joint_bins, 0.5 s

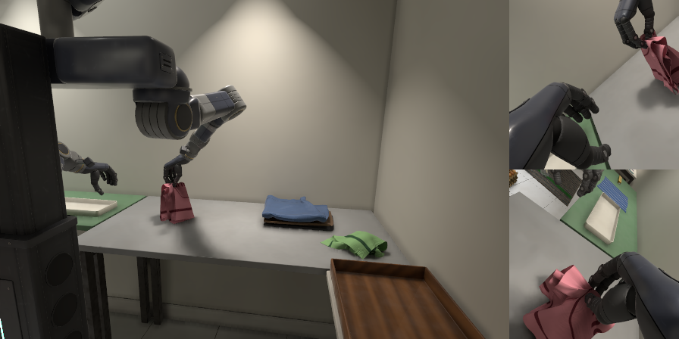R joints 13 95 -125 56 -21 47 103, 567 0 937, 0 4 -100, 5 100 4, 0, tips 17 45 121, 23 60 125, 5 59 125, -13 54 122, -28 56 110. L joints 64 -16 -42 129 24 -71 -38, 426 208 952, 34 -7 -94, -92 19 -35, 49, tips 15 -15 124, 21 -79 125, 4 -79 125, -12 -79 122, -28 -81 110. Torso joints 621. Base. Camera -549 -515 1259, 97 14 -21, 15 -99 2

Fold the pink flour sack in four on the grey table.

147 146 138 157 134 122 133 0 128 128 128 127 127 128 128 128 128 128 128 128 128 128 128 128 128 128 128 128 128 128 130 128 128 128 128 128 128 128 128 128 128 128 128 128 128 128 128 128 128 128
